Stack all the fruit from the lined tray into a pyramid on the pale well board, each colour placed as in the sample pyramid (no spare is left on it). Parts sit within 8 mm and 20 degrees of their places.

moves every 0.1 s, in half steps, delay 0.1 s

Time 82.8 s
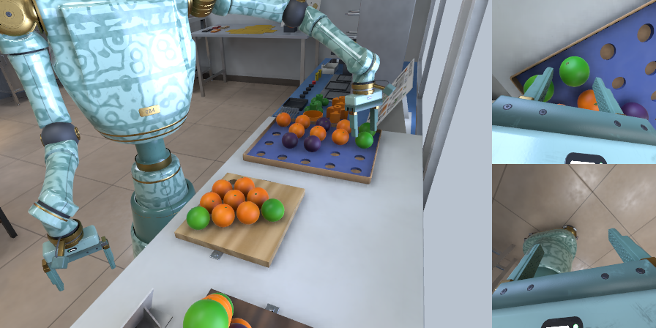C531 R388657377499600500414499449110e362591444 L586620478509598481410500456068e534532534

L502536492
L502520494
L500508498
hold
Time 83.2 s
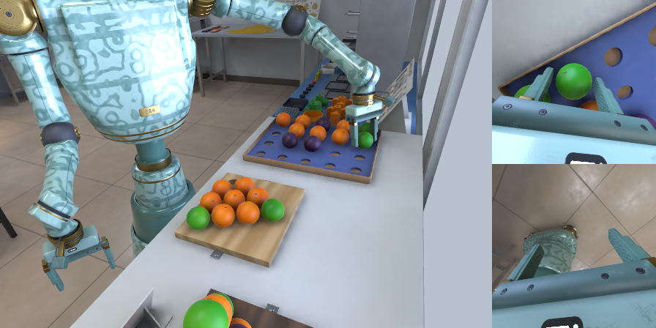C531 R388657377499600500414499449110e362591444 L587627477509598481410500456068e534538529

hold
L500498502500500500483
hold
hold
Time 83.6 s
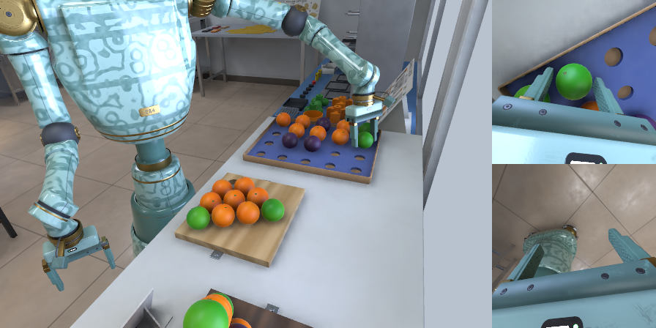C531 R388657377499600500414499449110e362591444 L587627477509598481410500456056e534538529

L500500500
hold
hold
hold
L500480500500502500500
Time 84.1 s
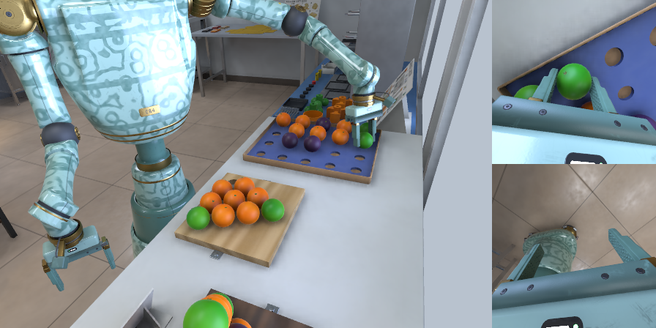C531 R388657377499600500414499449110e362591444 L587627477509598481410500456053e534538529

L496460500
L478446493502504500500
L455442483504506502500
L429446474506506502500
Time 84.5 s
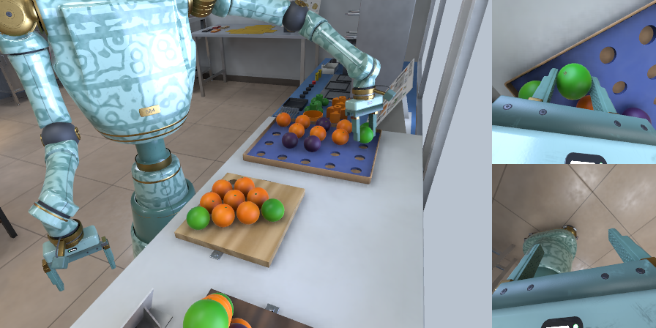C531 R388657377499600500414499449110e362591444 L585620476509598482410501457053e534534532

L412456469506506502500
L402468464504508502500
L398476462504508502500
L398482460504508504500
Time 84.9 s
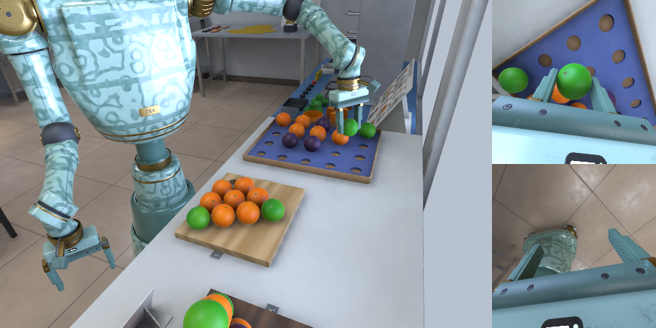C531 R388657377499600500414499449110e362591444 L569611470508599485408501462053e535527538

L396486460506508504500
L396490460506508502500e505510478
L396494460504508502500
L398496460504506502500
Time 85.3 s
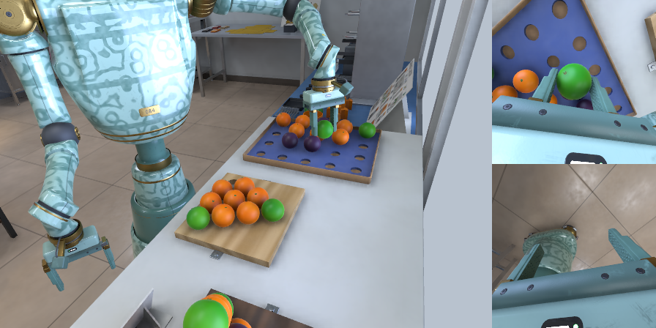C531 R388657377499600500414499449110e362591444 L547608462506599488406501467053e535528536

L396500460506506502500
L398502458506508502500
L398506458504508502500
L400508458504508502500
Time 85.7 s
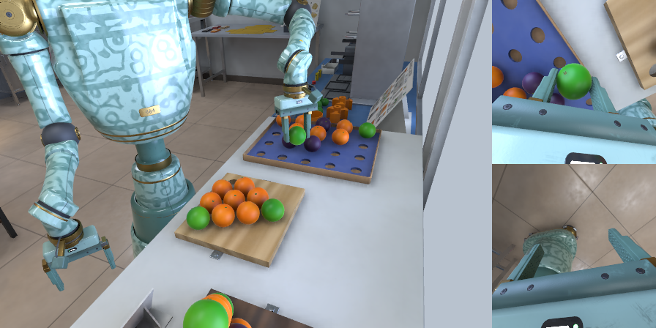C531 R388657377499600500414499449110e362591444 L526608453504600492404502471053e536535527

L400512460504508504500
L402516458504506504500
L402522458504506502500
L404530456504508502500
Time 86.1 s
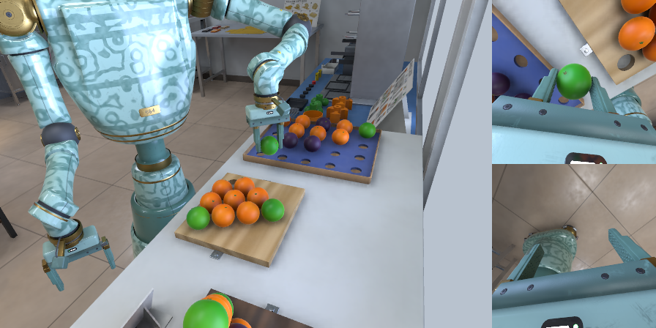C531 R388657377499600500414499449110e362591444 L505611444502600495403500476053e533544513

L410536459506508502500
L424540463506508502500
L442540469
L461538478502504500500
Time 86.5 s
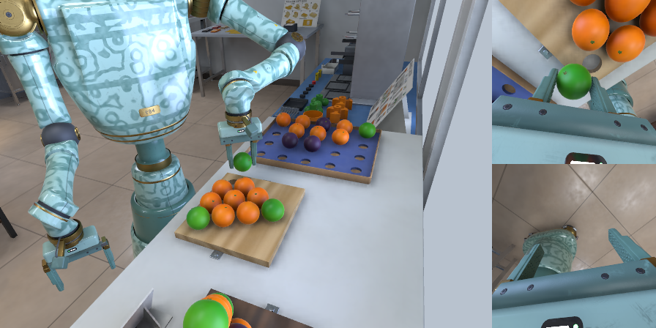C531 R388657377499600500414499449110e362591444 L487618436500600499402500482053e526554496

L477532485502504500500
L486522491
L494514496
L498506498
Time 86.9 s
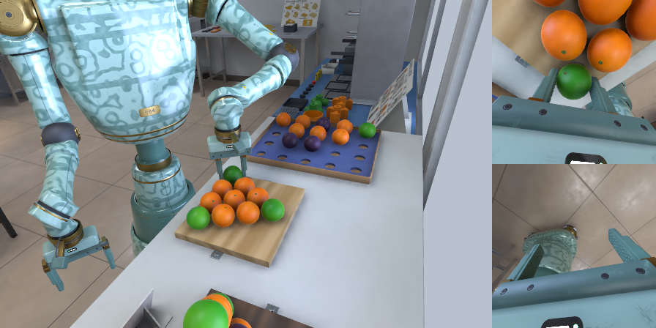C531 R388657377499600500414499449110e362591444 L481625432500600501401500484053e521559490

hold
hold
hold
L500500500500500500515
hold
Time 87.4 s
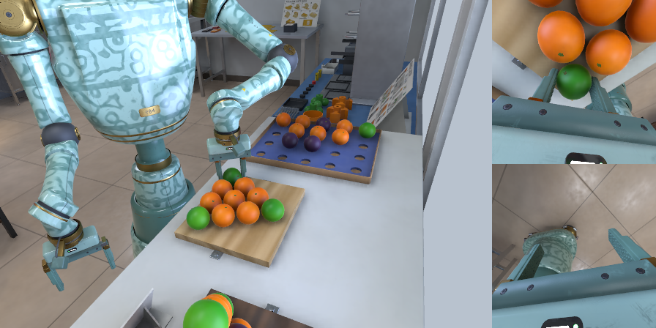C531 R388657377499600500414499449110e362591444 L480626431500600500401500484053e520560490

hold
hold
L500488504
L500468508
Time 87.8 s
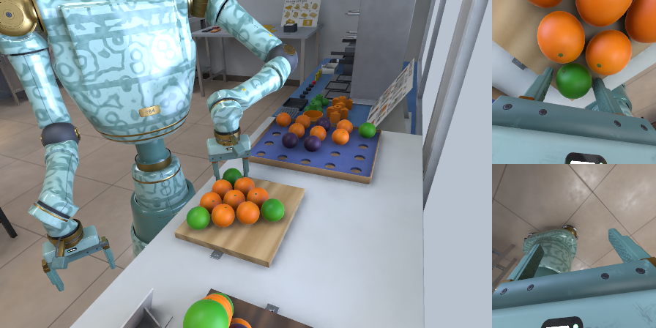C531 R388657377499600500414499449110e362591444 L480626431500600500401500484068e521559490

L505446518
L512432531500498500500
L527428550500496500500
L544434569
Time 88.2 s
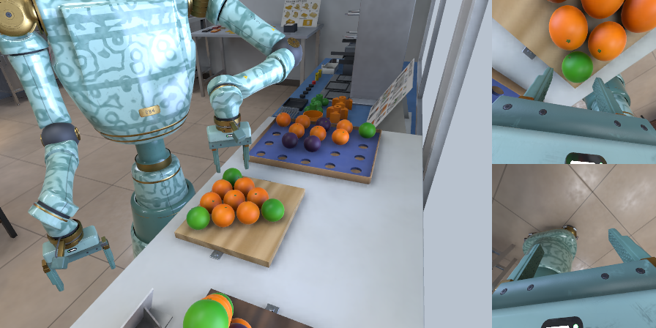C531 R388657377499600500414499449110e362591444 L481616435500600500401500484068e525554492

L557448583502496500500
L567462588
L571476590502496500500
L573486592
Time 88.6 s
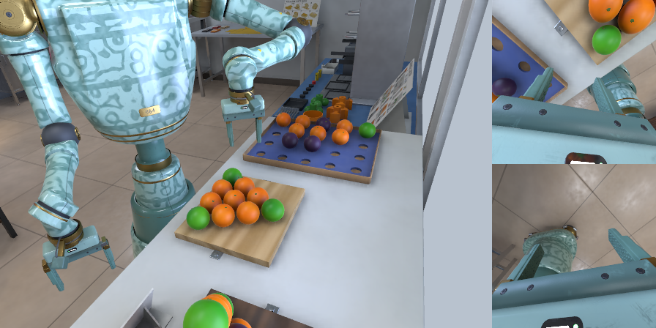C531 R388657377499600500414499449110e362591444 L493605451500600500402500481068e534543510

L573494592500498500500
L575502591500496500500
L575508591
L575512589502496500500
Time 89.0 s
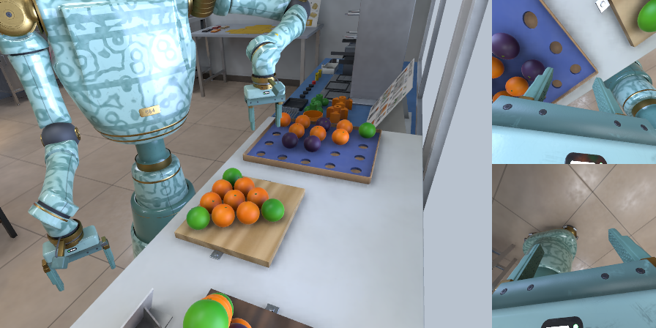C531 R388657377499600500414499449110e362591444 L508604470500600499402500479068e535529534

L575518589
L575524587500496500500
L567528580
L556530569500498500500
